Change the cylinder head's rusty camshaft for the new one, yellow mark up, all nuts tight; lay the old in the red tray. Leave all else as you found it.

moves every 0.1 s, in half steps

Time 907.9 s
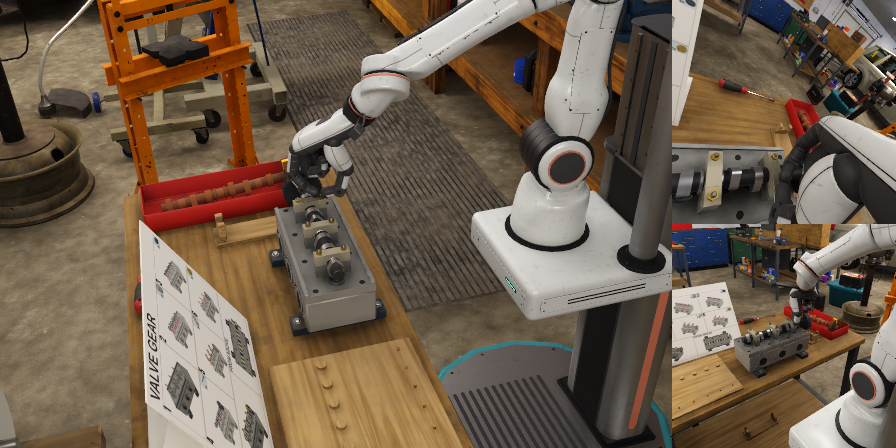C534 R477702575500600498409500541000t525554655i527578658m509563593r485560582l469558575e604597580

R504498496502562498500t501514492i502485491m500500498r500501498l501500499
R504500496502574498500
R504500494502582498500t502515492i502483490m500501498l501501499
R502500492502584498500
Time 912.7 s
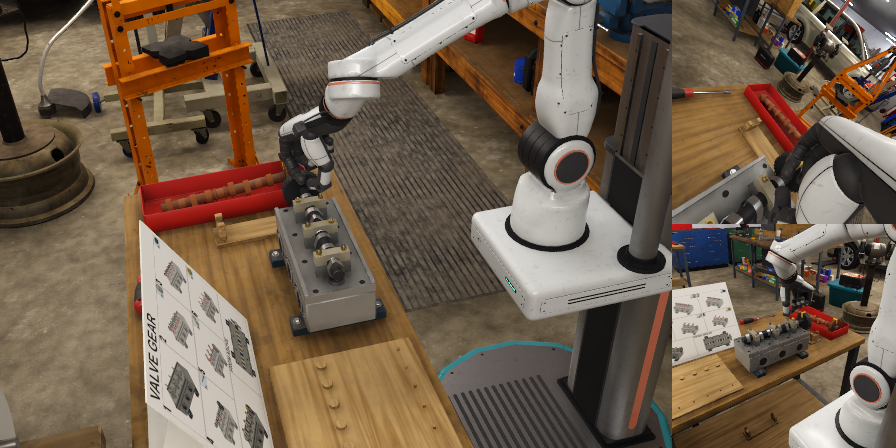C534 R471695572502600500429501570002t524550654i526584657m509562606r486557594l470555585e590597578

R496498502498422502500
R496496502498434504500
R496498500498442504500
R496498500498450504500
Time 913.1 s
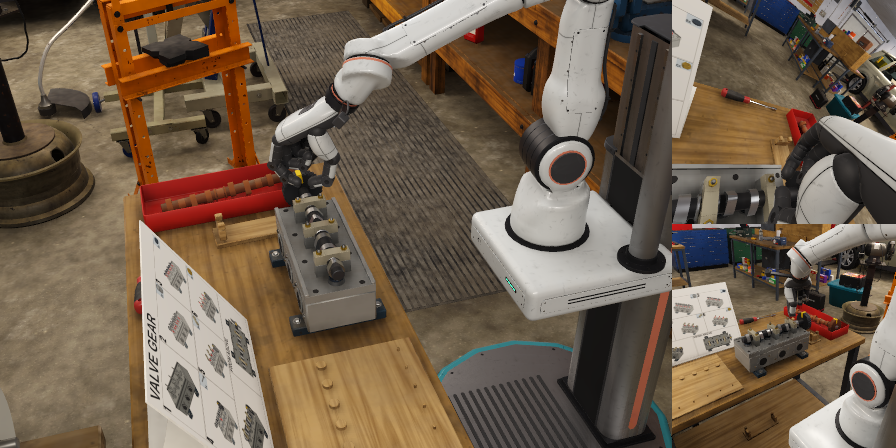C534 R470695572501600500404501529002t524550654i526584657m509562606r486557594l470555585e599597580

R496498502498454504500
R496498502498458502500
R494496502498460502500
R494498500498462502500
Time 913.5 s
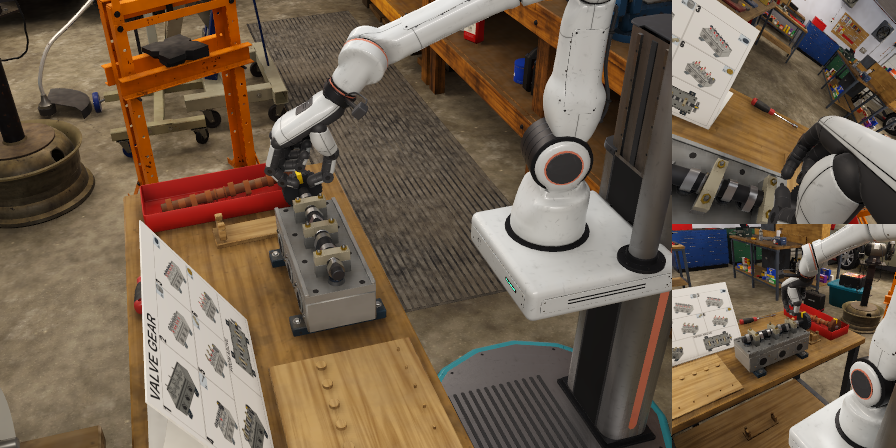C534 R469694572501600500400501497002t524550654i526584657m509562606r486557594l470555585e599597579

R496498500498462502500
R498500500498460502500
R496500502498460500500
R496500500498456500500
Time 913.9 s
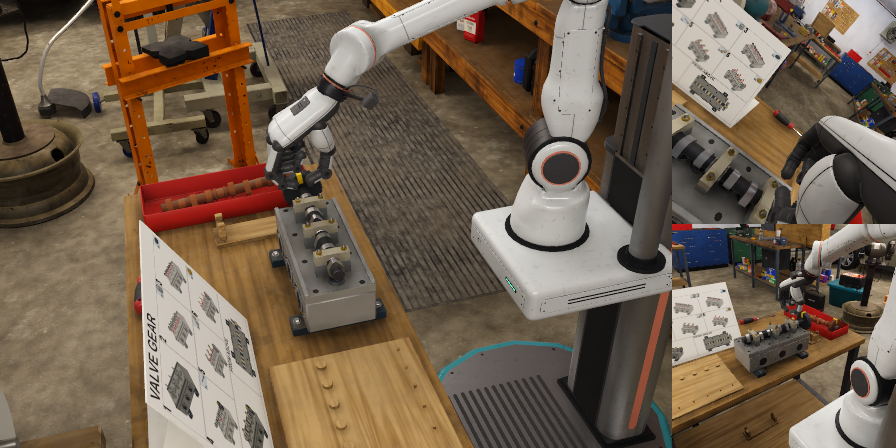C534 R468694572500600501406500467002t524550654i526584657m509562606r486557594l470555585e596597579

R494498498498452500500
R494498498498448500500
R494500500498440500500
R494500500498432500500
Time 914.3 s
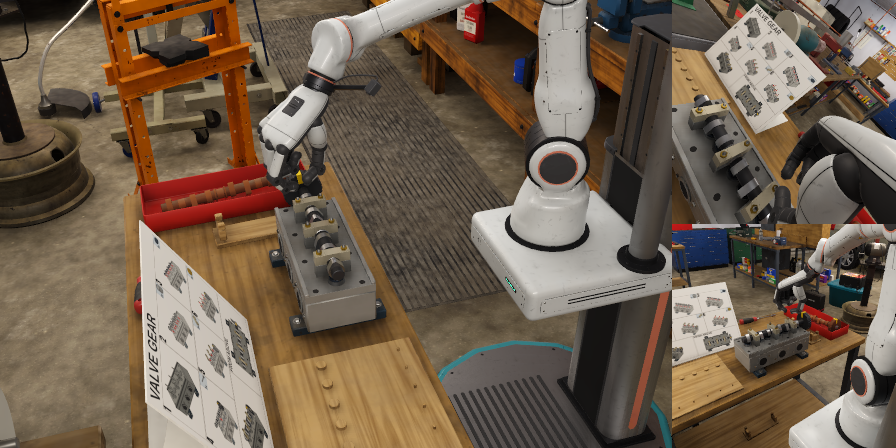C534 R467694571499600501428500431002t524550654i526584657m509562606r486557594l470555585e586597580

R492502498498422498500
R492504496498414498500
R492514496498420498500
R496528498498442496500
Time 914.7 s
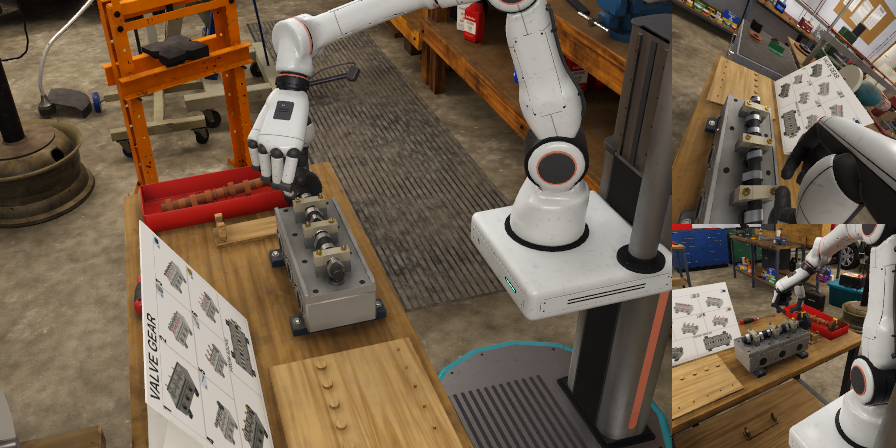C534 R465696570498600501479500402002t524550654i526584657m509562606r486557594l470555585e567601584

R498536500498468496500
R500530500
R502518500
R504506500500500500500
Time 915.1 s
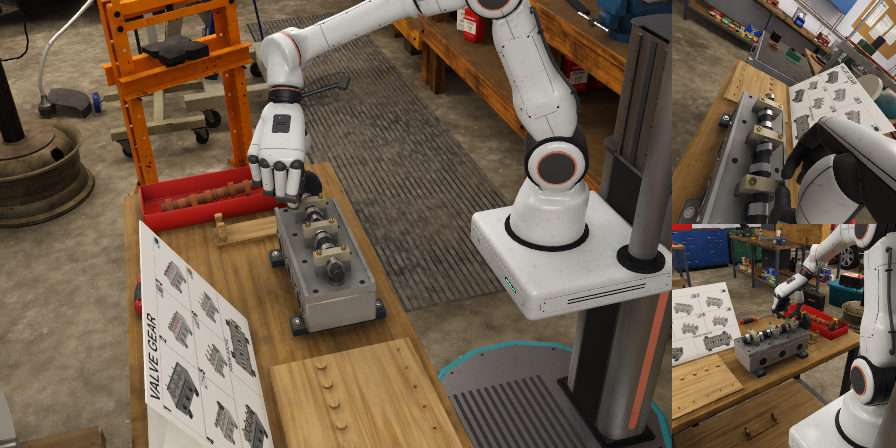C534 R465702570500600500488500401002t524550654i526584657m509562606r486557594l470555585e559604585

hold
R502498500
hold
Rt500505500i500495500
R502498500500502500500
R502498502500508500500i500495500
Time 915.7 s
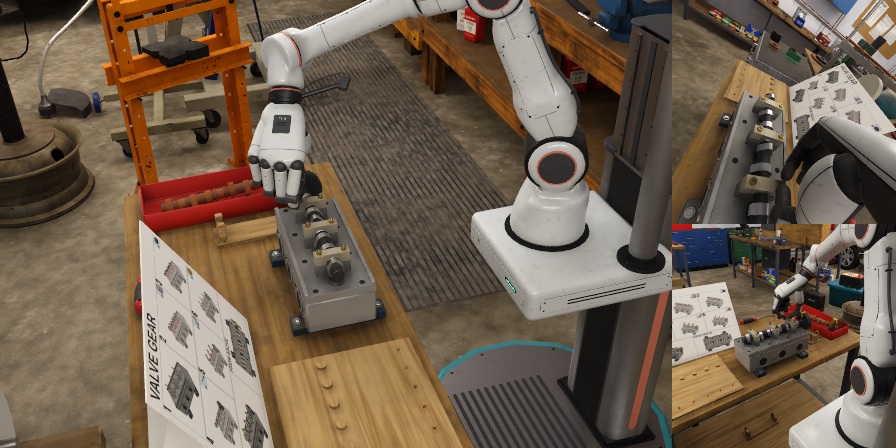C534 R465702570500600500487500401000t524552655i526581657m509562606r486557594l470555585e559604585

R502498502500516500500t500499500i501494500
R502500500500524500500t500498500
R502500500500536500500t501501499i501498498
R502500502500552502500t501504498i501497497m500500498r500501498l501500498
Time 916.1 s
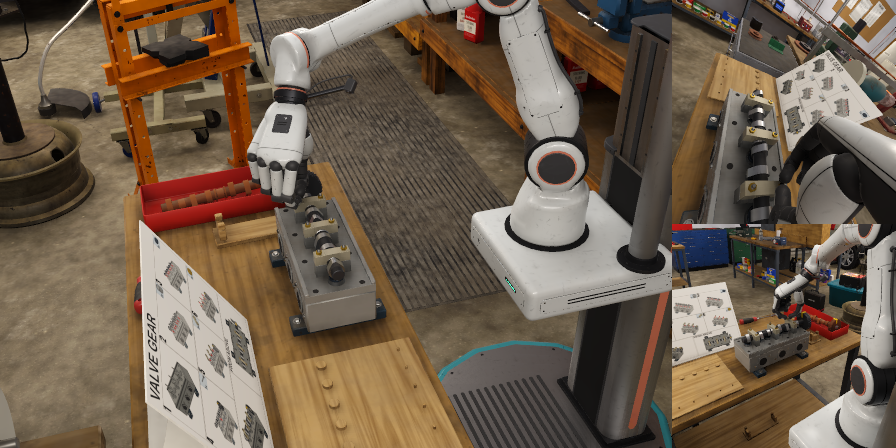C534 R465702570501600500469500405000t524551655i526577657m509562606r486557594l470555585e564602585

R502498504500568502500t501506498m500500496r500501497l501500497
R504498504500576502500i500497499r500500496
R504496502502574502500t501506498i500496498m500500496r500500496l500501497
R504496500502568504500i500495498m500500497r500501497
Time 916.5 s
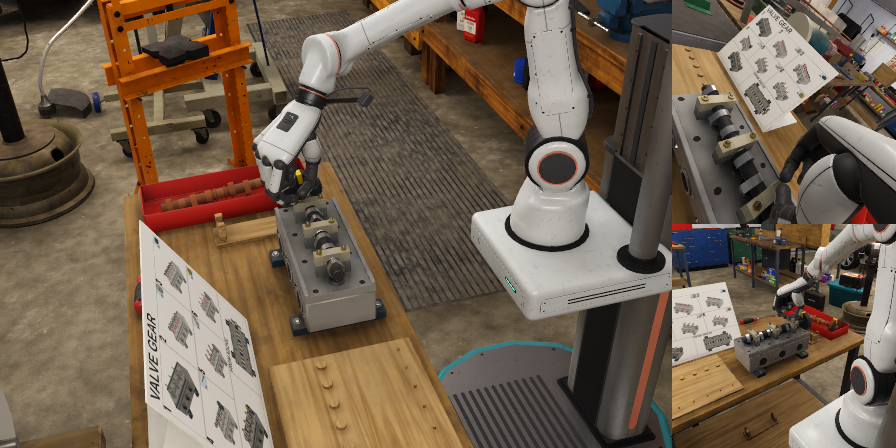C534 R465702571501600499425501434000t524553655i526578656m509562601r486557590l470556581e579598581

R502498500502558504500t501506497i501494497m500500497r500501497l500501498
R504498500502550502500t501507497i501493497m500500497l500500498
R504498500502544502500
R504498500502540502500t502508496i502492496m500500498r499501498l500500498
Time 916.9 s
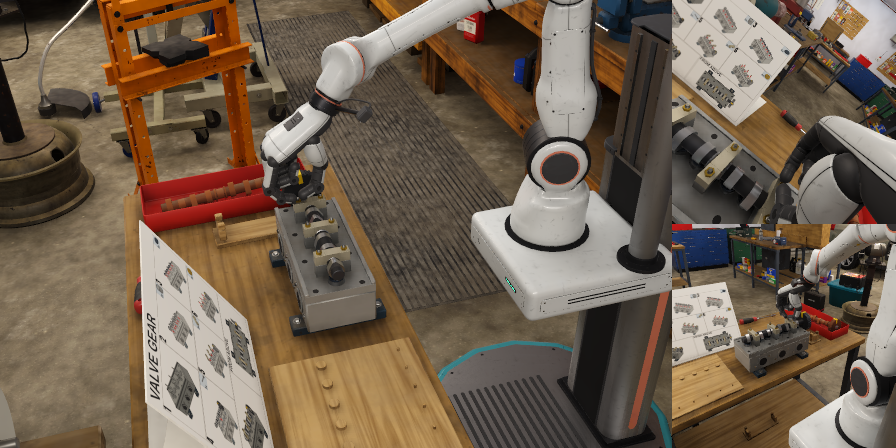C534 R465702571501600499406500465000t524553655i526578657m509562598r486558587l470557579e589597579

R504498500502536502500
R502498500502534502500t502509495i502491495m500501498r500501498l501501499
R504500500502534500500
R504498500502534500500t502511495i501490495m500501498r500501498l501501499
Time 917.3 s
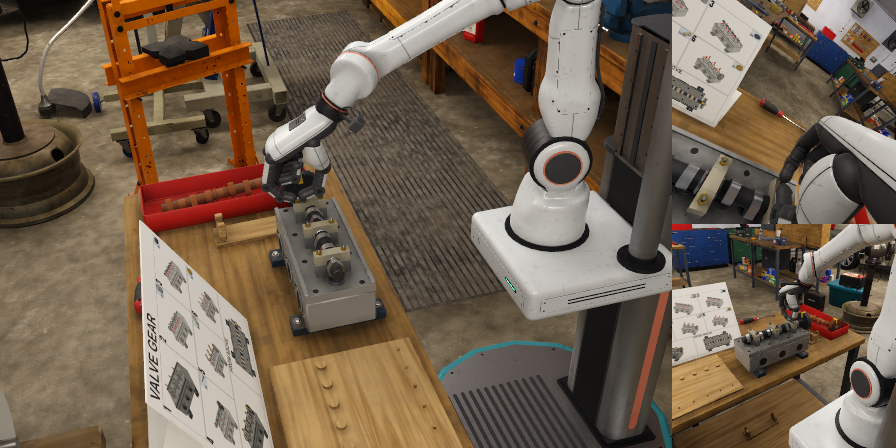C534 R465702571500600499400500496000t524553655i527578657m509563596r486559585l470557577e593597579

R502498500502534500500
R502498500502536500500t502512494i502488494m500500498l500500498
R502498500502538500500
R502498500502542500500t502513493i502487493m500500498r500500498l500500499
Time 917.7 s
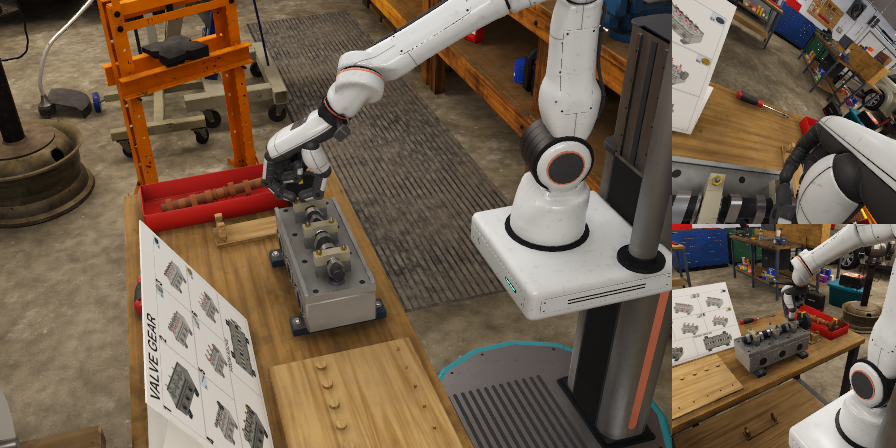C534 R465702571500600499403500523000t524553655i527578657m509563594r486560584l469558576e593597579

R502498498502550500500
R502498498502558500500t503514492i503486492m500500498r500501498l500501499
R504500498502568500500
R504500498502578500500t503515492i503485491r500501498l501501499
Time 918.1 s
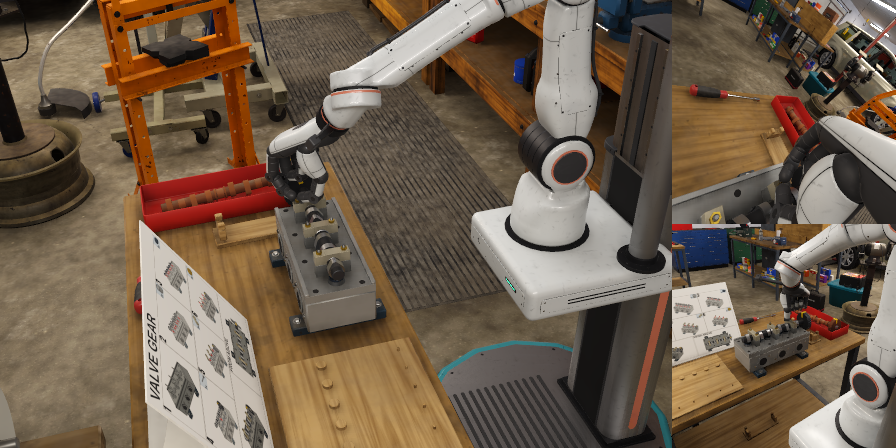C534 R466702572499600499422500563000t524554655i528578657m509563592r486560582l469558574e587597577

R504500494502582498500
R502500494500584498500t502516491i501484490m500501499l501500499
R504502496500586498500
R502502494500584496500m500501498r499501498l500500499
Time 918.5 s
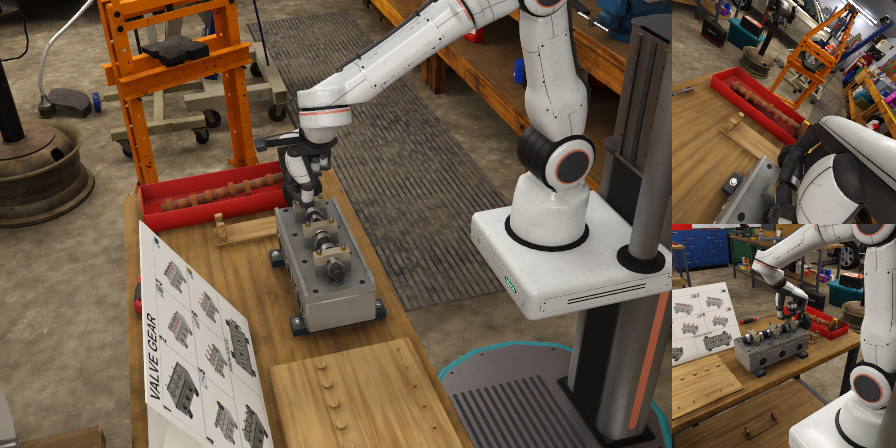C534 R467702571498600499475500597000t523554655i528578658m509564591r486560581l469559573e572600572

R500502494500586496500
R500502496500586498500
R500502496500586498500t506516491
R500502496498586498500
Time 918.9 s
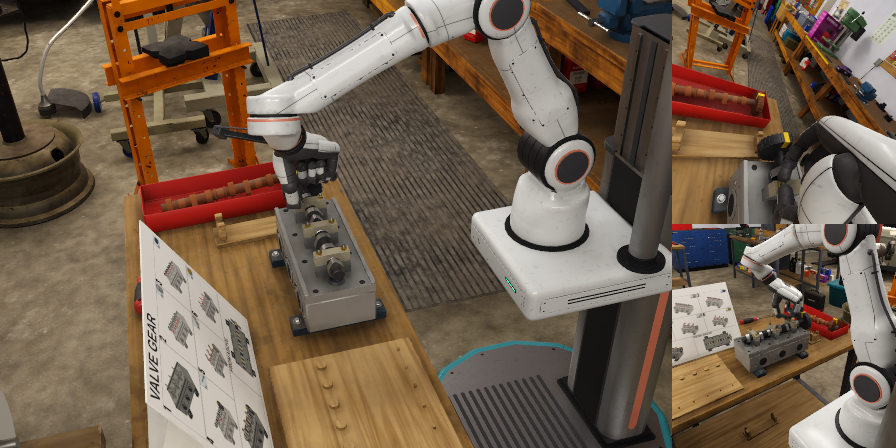C534 R467702570498600500539500592000t520554655i529578658m509564589r485561580l469559573e553607567

R498502498498584498500
R498502498498580496500
R500502498498554498500t507516491
hold
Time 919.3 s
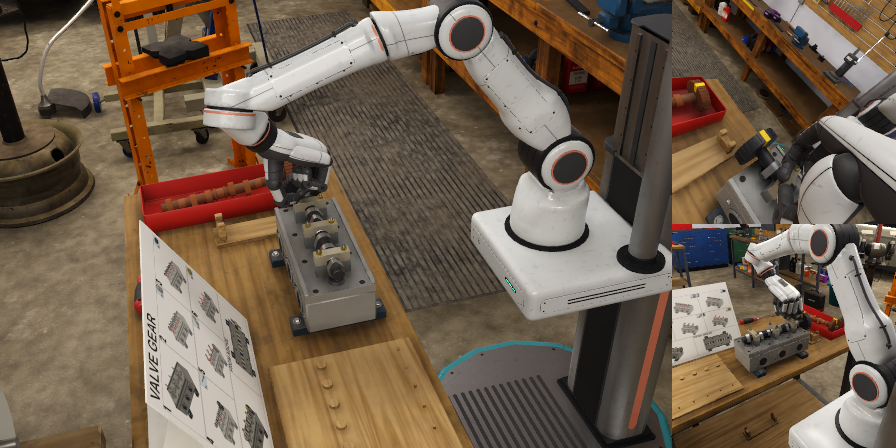C534 R466702570500600500581500559000t521555655i529578658m509564589r485561580l469559573e541615567

hold
R502500500t507513493i500486491
Rt503505498i500495498
R502498500t500499500i500501500
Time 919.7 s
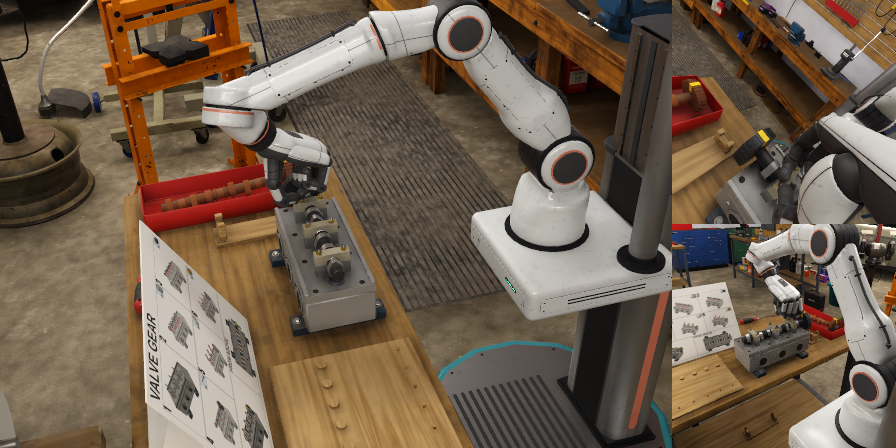C534 R466702570500600500582501558000t521554655i528578658m509564589r485561580l469559573e541615568

R500496500i501501500
R500486500t499497500i500502500
R502476500500498500500t499497500i500503500
R508464496500484500500t500495500i499505500m500499502r500499502l500499502
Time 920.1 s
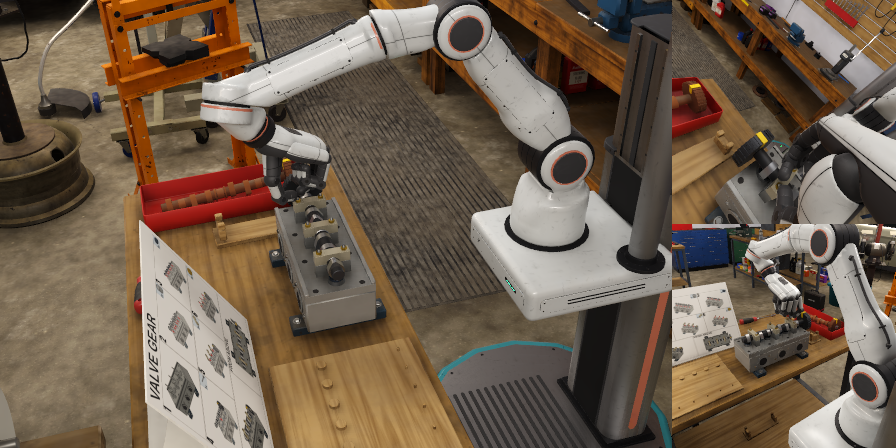C534 R466699570500600500581501558000t521552655i529580658m509564589r485561580l469559573e541614568

R510458492500464500500t502497500i498504499m500499508r500500505l501498505
R518470486500436500500t503498500i498502499m500497511r500499506l500498504
R524490480500412500500t503500500i498500499m500498511r501495506l501498508
R528498476502402500500i498500500m499500508r500496506
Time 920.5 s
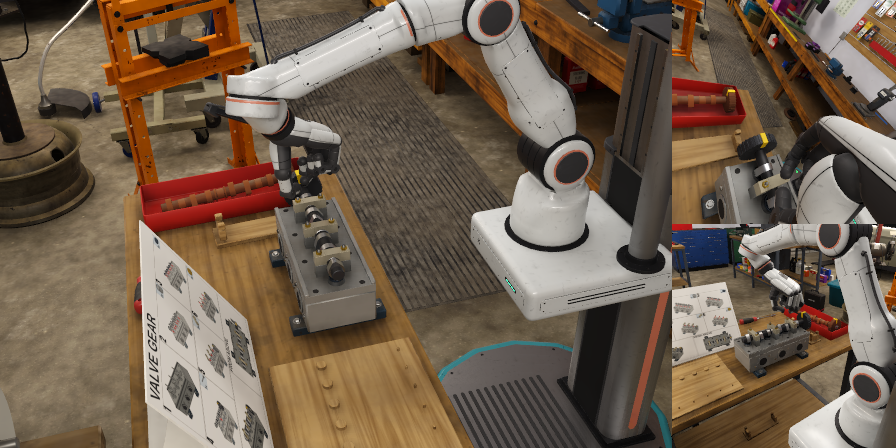C534 R469694567500600499547501588002t523549655i527584657m509561600r486559586l469556578e554607566

R526498478502400500500r500499506l501499506
R524498478500400500500i499500500m500501503r500501505
R524500476500402502500r500500503l501500502
R524500478500404502500m500500501r500500502
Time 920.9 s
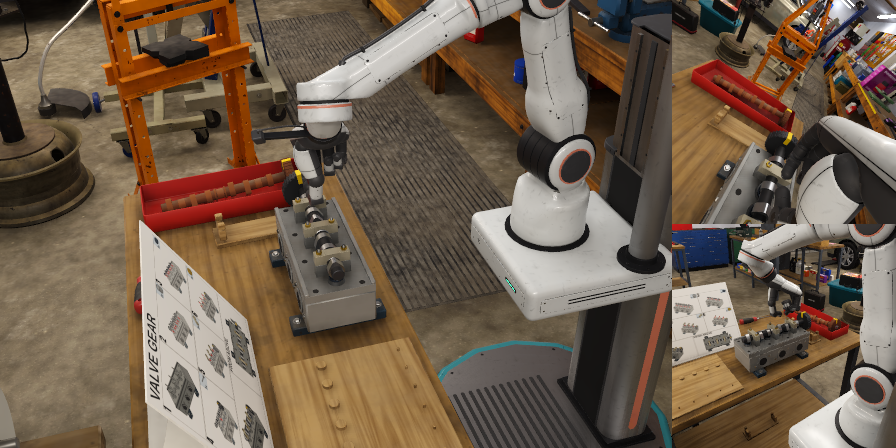C534 R474694562501600500474500596002t524549655i525584657m509562605r486557593l469555584e577599572

R524498478498406502500
R522498478498410502500
R520500480498412502500
R518500482498420502500
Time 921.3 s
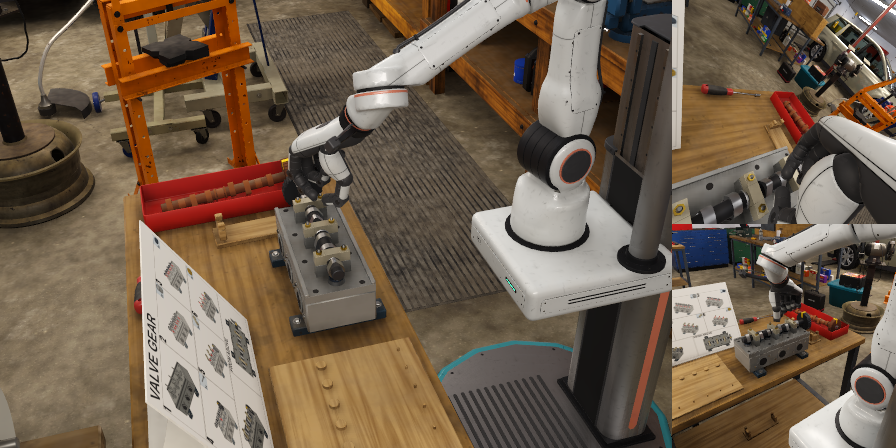C534 R479695557501600501417500556002t524549655i525584657m509562605r486557593l470556585e598597581

R516498484496430502500
R514500484496436502500
R512504488496444502500
R510512490496454502500
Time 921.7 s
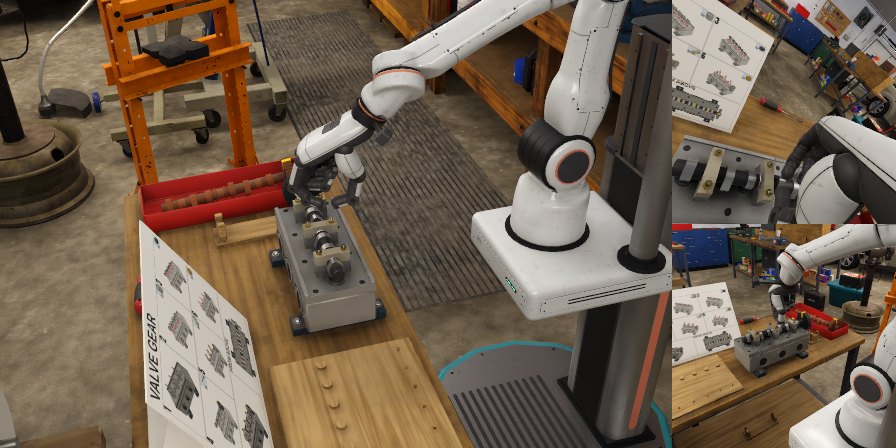C534 R482695553500600501400500510002t524549655i525584657m509562605r486557593l470556585e608598584

R506522494498468502500
R502530498498482500500
R500530500
R500520500
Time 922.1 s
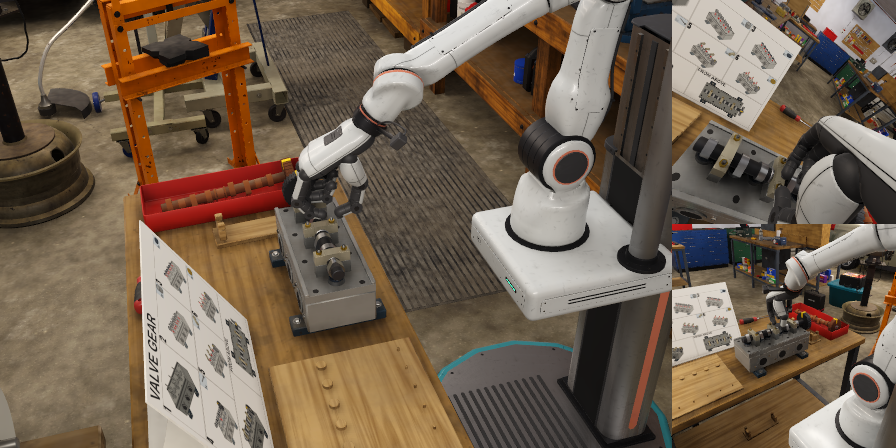C534 R482701552500600500400500493002t524549655i525584657m509562605r486557593l470556585e608598582

R502510500
hold
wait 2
R500498502
Rt500504500i500496500
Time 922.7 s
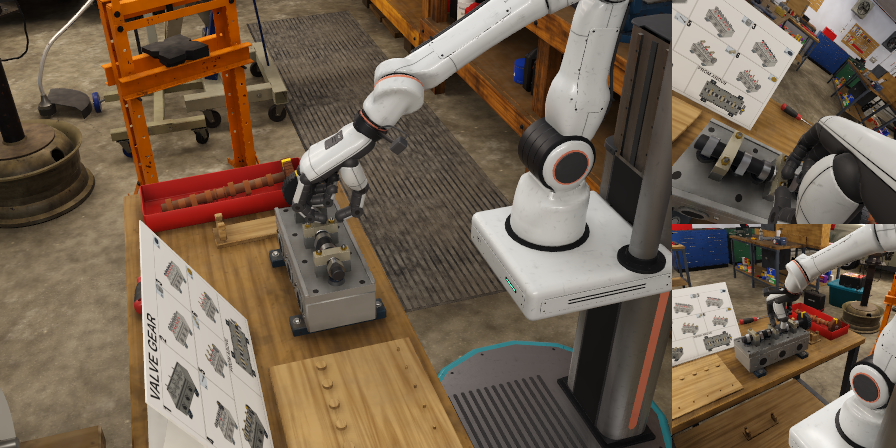C534 R483702552500600500400500494002t524549655i525584657m509562605r486557593l470556585e607598582

R500498500500502500500t500505500i500495500
R500498500500506500500i501494500
R500498502500512500500t500504500i501494500
R500500502500522500500t500498500i501494500m499500501
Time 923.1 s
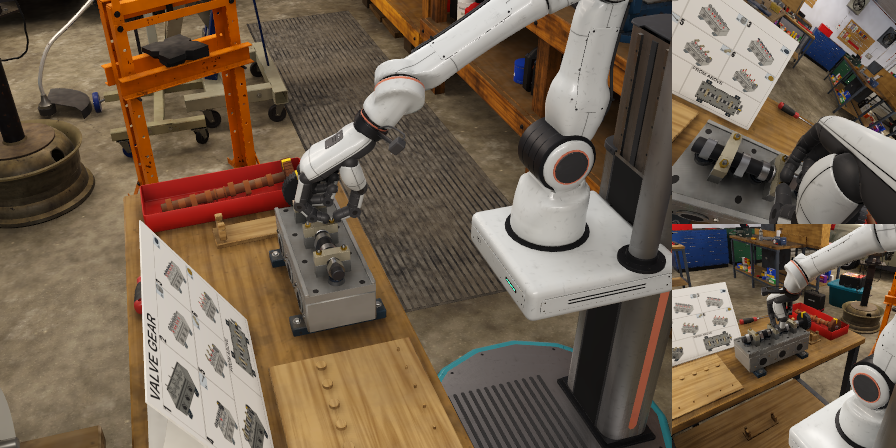C534 R483702552500600499400500499000t524554655i526580658m509562605r486557593l470556585e607598583

R500500502500534500500t501502498i501496497m499500500
R500500502500546500500t502509494i502491493m500500496r500501496l500500497
R502500500502556500500t502515492i502486490r500500496l501500496
R502500498502564500500t502516492i502485491m501500495r500500496
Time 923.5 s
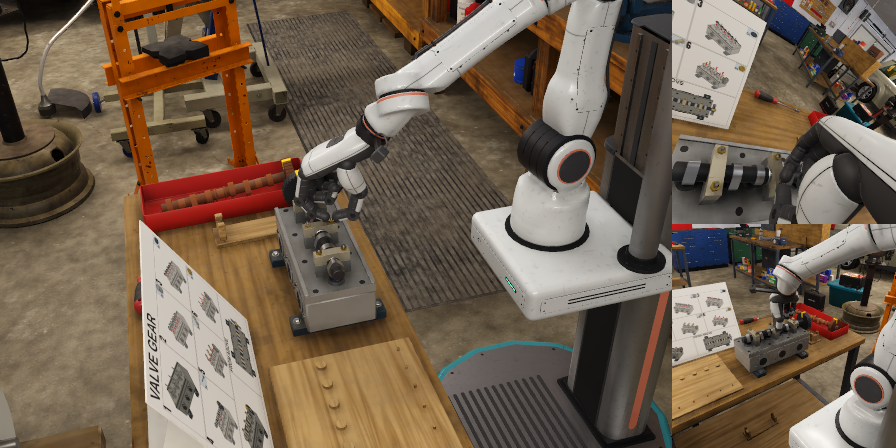C534 R483702552500600499405500532000t524553654i526578657m509562602r486558590l470556582e604598583

R502500498502570500500m500500495r500500496l501501496
R504502498502576498500r500500496
R504502498502578498500t504516491m500500496r500501496l501501497
R504502496500576498500m500500496r500501496l500501497
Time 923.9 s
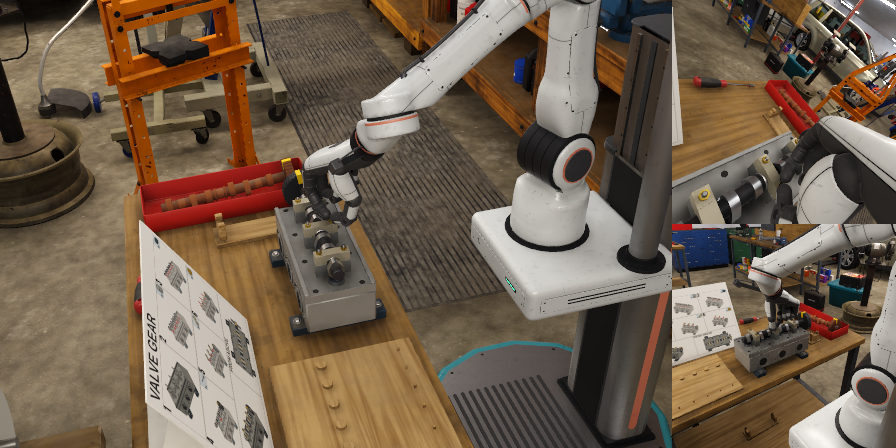C534 R483702552499600499437500577000t523554655i526578657m509562597r486557586l470557578e590597577

R504502496500578498500
R502502496500578496500m500500496r499501496l500501497
R502502496500576496500m500500496l500501497
R502504496500576496500t504513493i503484490m500501496r499501497l500501497
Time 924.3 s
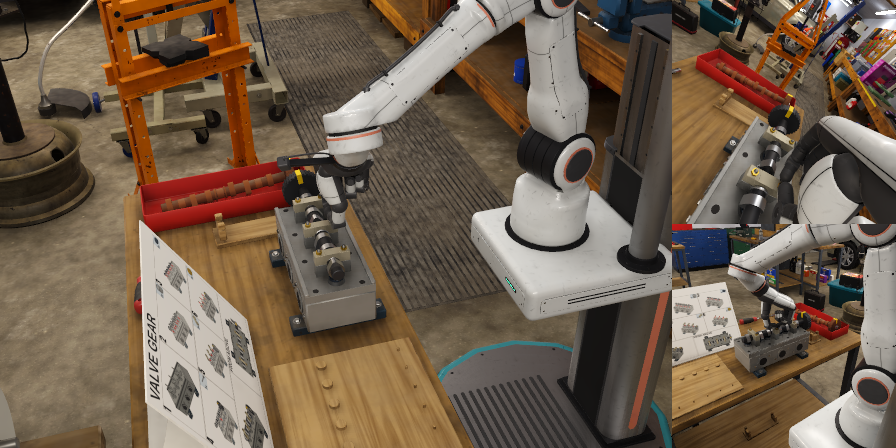C534 R483702551498600500491500600000t522556653i526578657m509562592r486559582l469558574e575599568

R500504496500578496500r500502498l500501498
R500504498498562496500m500502498
R500502498498530498500m500501499r500502499
R502500502500488500500
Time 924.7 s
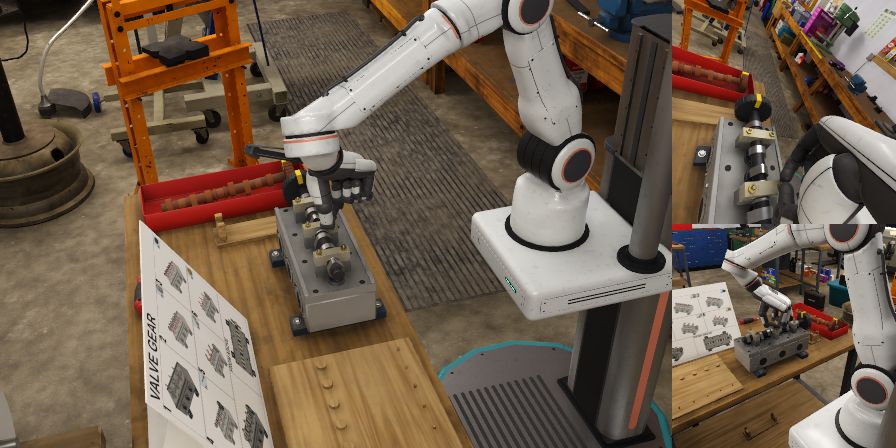C534 R483702551499600500533500594000t521556653i526578657m509564589r486560580l469559572e564603563

Ri503484491
R500500500500494500500
Rt505514493i503485491
hold
Rt503509496i502490495
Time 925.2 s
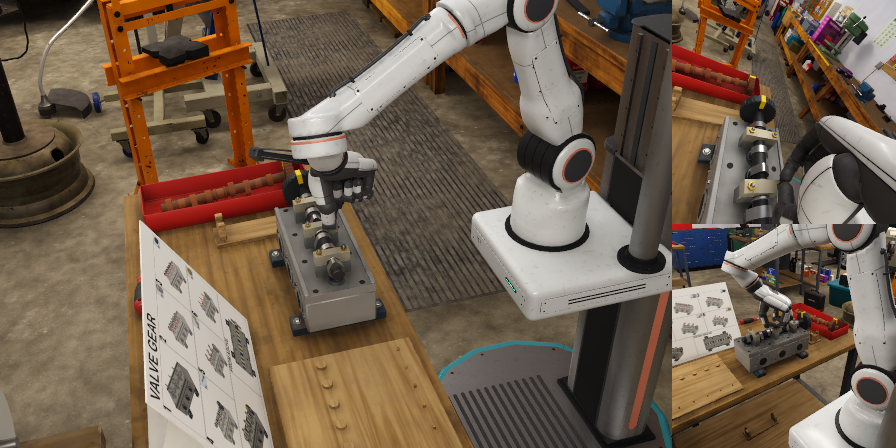C534 R484702551499600501525500597000t522556653i526578657m509564589r486561580l469559572e566602564

R500498502t501502499i501497499
Rt500499500i500501500
R500496500t500498500i500502500
R500492500t500497500i499503500
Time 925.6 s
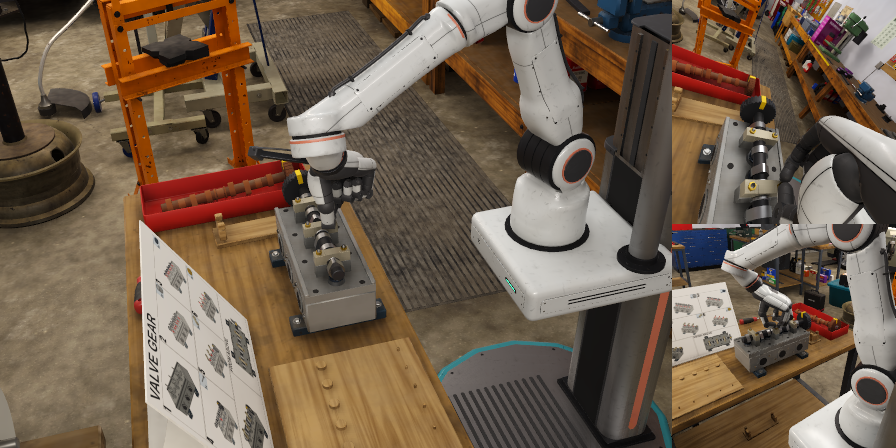C534 R483701551499600500525500597000t522555653i526579657m509564589r486561580l469559572e566602564

R502484502498500498500t501495500i499505500m500499504r500499502l500499502
R502474500498494496500m500498509r500496505l500499504
R500464494498478498500t502497501m500497511r500497509l501498505
R496462484498454500500m500497507r500499505l501498508
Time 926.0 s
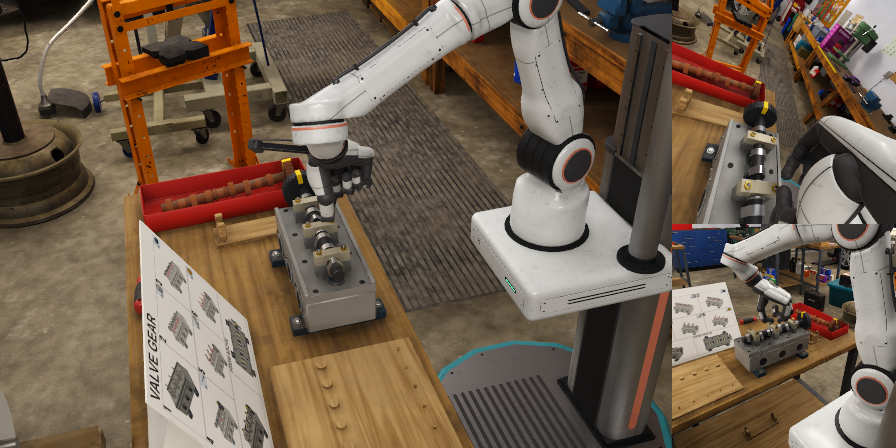C534 R483695550500600499513501599001t523550654i525584657m509561598r486557586l469557577e568601565

R496476474500426500500m500498505r500500503l501498506
R494494466500406500500m500500503r500500503l500500504
R492500462500400502500m500500503l501500503
R492500462498400502500m500501503r500500503
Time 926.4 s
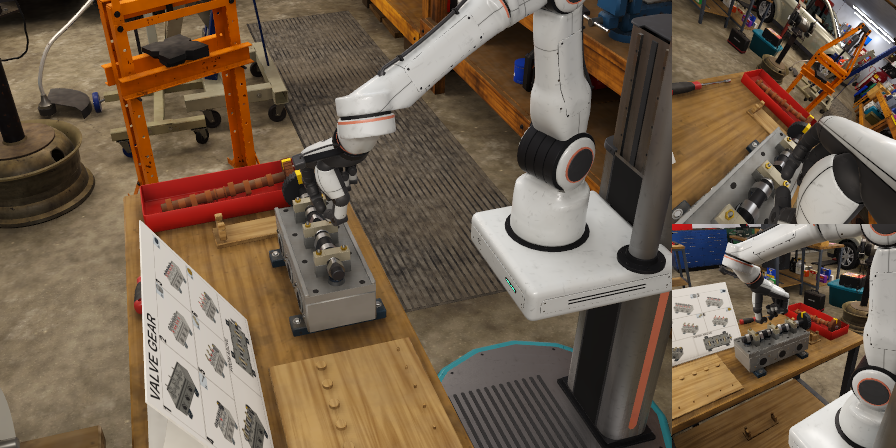C534 R481694542502600500447501585001t524550655i525584657m509560602r486557590l469556583e581598571

R494500464498404502500r500500503
R492500466498406502500m499501502r500500503l500499501
R492500466496410502500m499502502r500500503
R492500466496414502500
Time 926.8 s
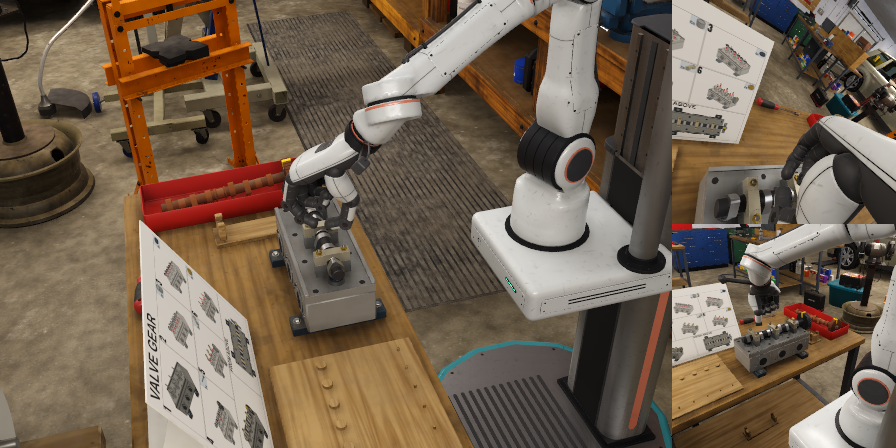C534 R479694534502600502404502529001t524550655i525584657m509561605r486557593l469555584e593597579

R494500472496426502500l501500500
R494500476494438502500
R494502480494446502500
R494506482496452502500
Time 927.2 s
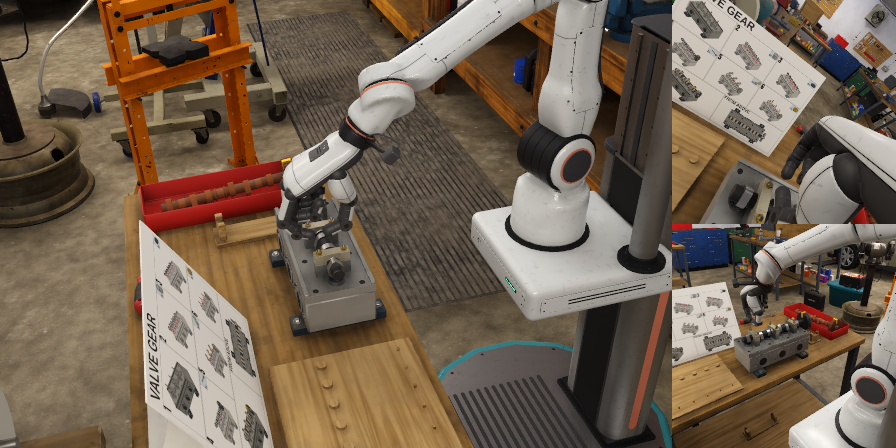C534 R478695528501600502402502482001t524550655i525584657m509562605r486557594l470556585e597597581

R494516488496462502500
R496528492496474502500
R498532496496488502500
R500526500
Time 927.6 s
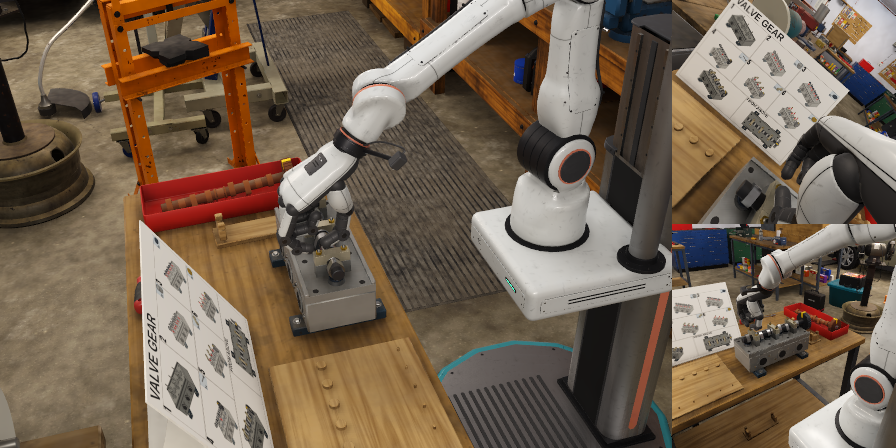C534 R477701526500600501406500466001t524550655i525584657m509562605r486557594l470556585e594597579

R502516502498500500500i501499499
hold
hold
hold
R500498502500502500500t501505500i500495500
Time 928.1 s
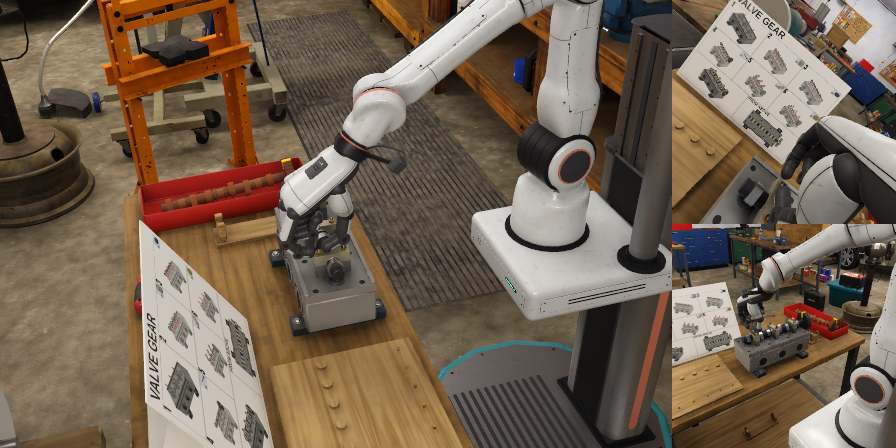C534 R477702526500600500406500466001t524550655i526584656m508562605r486557594l470556585e593597579

R500498502500506500500
R500498502498512500500
R500498500498520500500t500499500i500495500
R500500500500528500500i500495500
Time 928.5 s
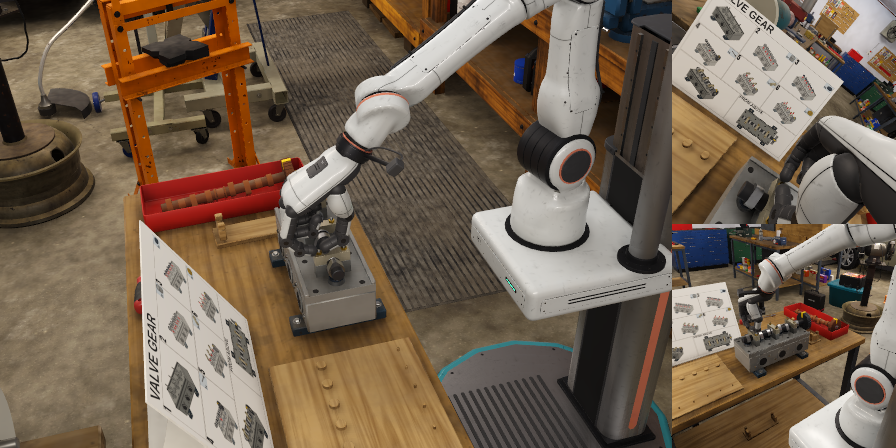C534 R477702527500600499403500475000t524553655i526579657m509562605r486557594l470556585e594597579

R500500500502536500500i500495500
R502500502502546500500t501505498i501497498m500500499r500500499l500500499
R504500502502554500500t502511495i502492494m500500496r500500496l500500497
R504500502502560500500t502512495i502491494m500500495l501500496
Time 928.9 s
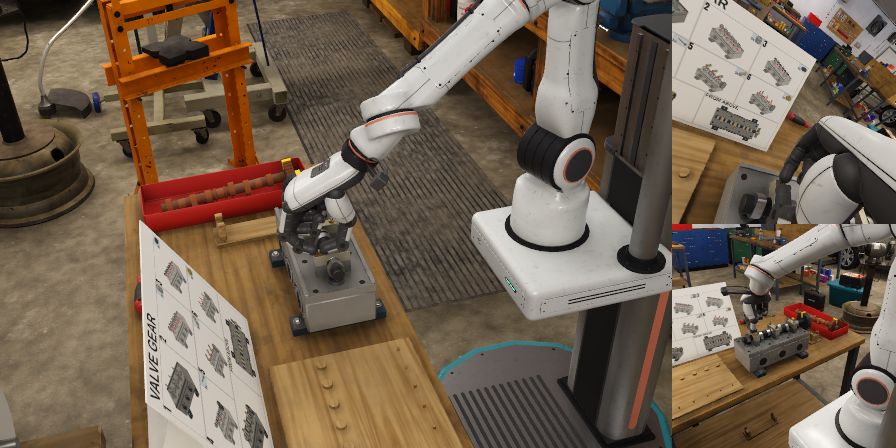C534 R477702527501600499401501513000t524553655i527578657m509562603r486557592l470556583e591597578

R504500500502568500500t502512495i502489494m500500495r500500496l501501496
R504500498502576500500i502488493m500500495r500500496l501501496
R504502498502580500500t502513494m500500496r500500496
R504502498502580498500i502487492m500500496r500501496l500501497
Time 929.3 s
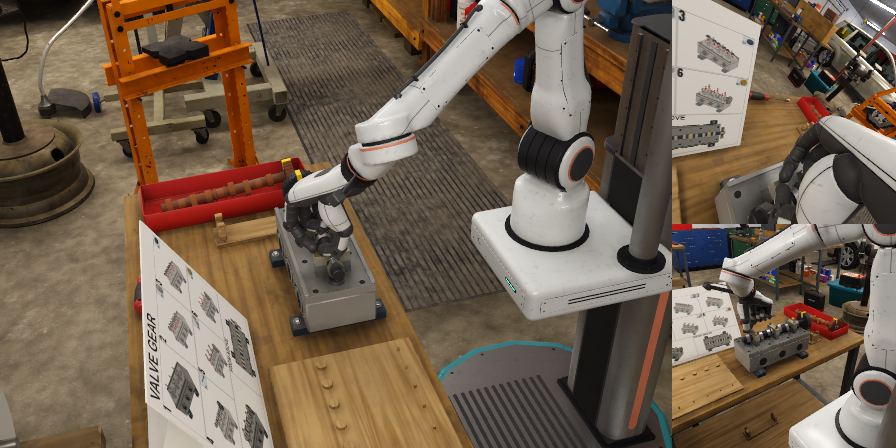C534 R478702527500600499424500565000t524554655i527578657m509562597r486557587l470557578e582598570

R502502498502578498500t502513493i502486492m500500496r500501496l500501497
R502502498500578498500
R502502496500578498500t503514492i501485491m500501497r499501497l500501497
R502502496500578498500
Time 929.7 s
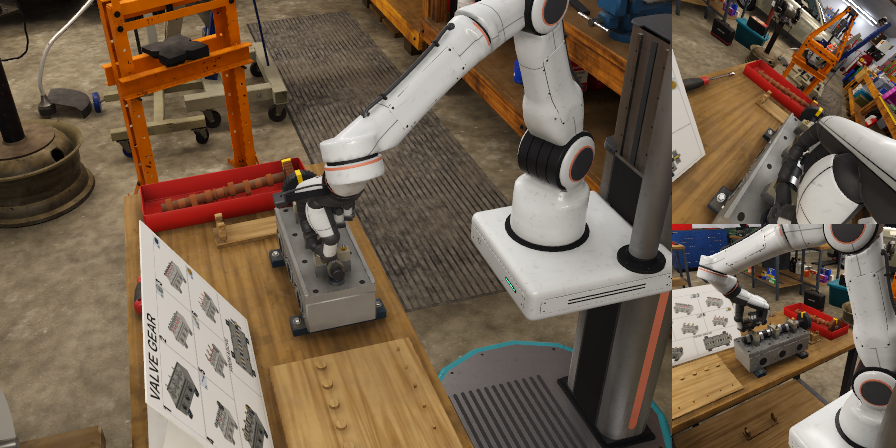C534 R478702526499600499474501597000t524554655i529578657m509562593r486558583l469558575e569602559

R500502496500580498500t503516492m500501497r499501498l500501498
R498502496500580498500t503516491i500484490m500501497r500502498
R498502496500580498500
R500502498500578496500
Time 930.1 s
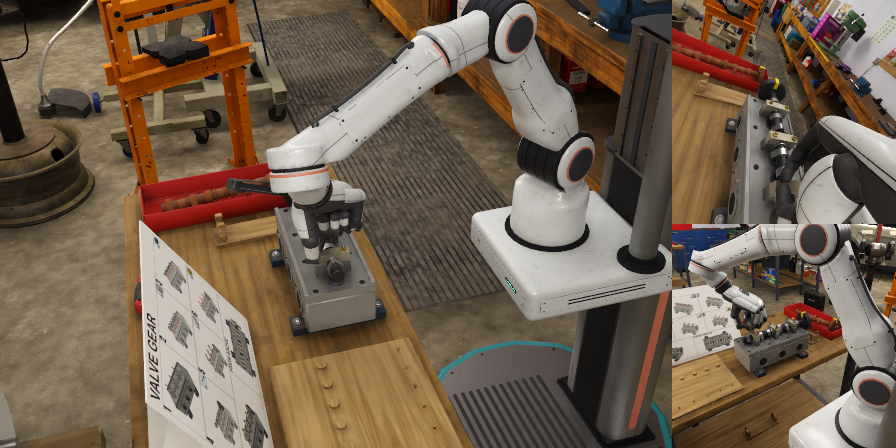C534 R478702526499600500534500594000t524554655i526579658m509564589r486560581l469559573e555610551

R502502498498578498500r499501498l500501499
R500502498498578500500
R500502498498578498500
R500502498498564498500
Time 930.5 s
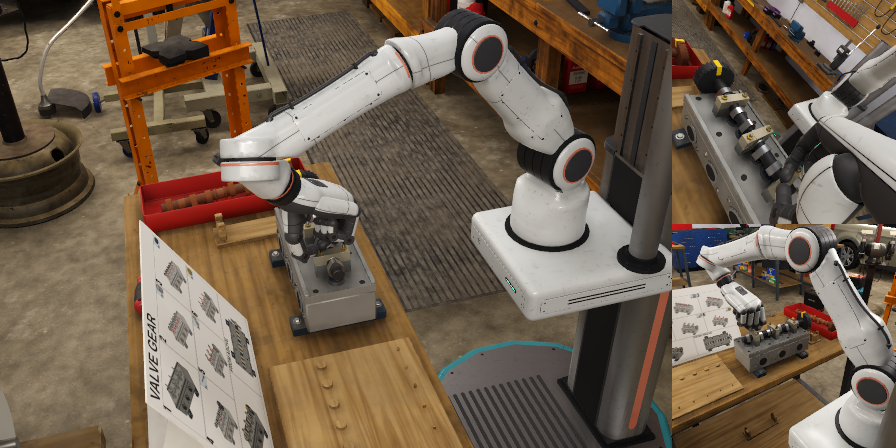C534 R478702526500600500580500560000t524554655i526579657m509564589r485561579l468560572e544617550

R500502498498532498500
hold
hold
R502500500498500500500t503513493i503486492
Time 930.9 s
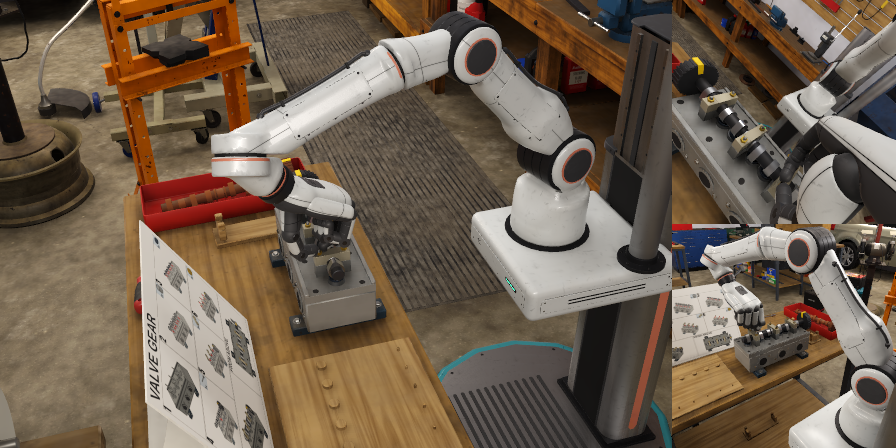C534 R478702525500600499584500554000t524554655i526579658m509564589r485561579l468560572e541619551

R502498500t501505498i501495498
R500498500t500499500i499500500
R500496500i499502500
R500488500t499497500i499502500
